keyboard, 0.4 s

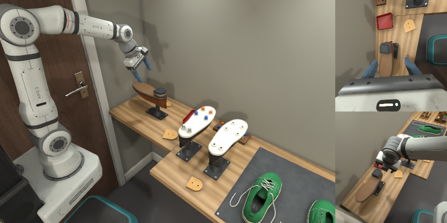R -117 463 919, 33 92 20, -48 35 -81, 76. Camera 778, -1 60 80, 100 1 0

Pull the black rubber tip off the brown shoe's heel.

> d12 f16 w10 i6 e15 j5
